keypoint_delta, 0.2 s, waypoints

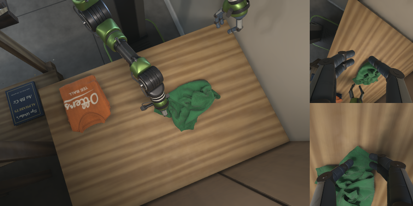R 17 927 170, 0 100 0, -50 0 86, 36, tips 0 -27 145, 12 26 146, -12 26 146. L 286 736 464, 2 100 -5, 73 -5 -69, 32, tips 0 25 146, 12 -24 147, -12 -24 146. Base. Camera 973, 0 98 19, 100 0 0

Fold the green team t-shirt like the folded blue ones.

R500518500503500495498500502i500500500m500500500 L500500501503500496496501502t500500500i500500500m500500500 B500500500
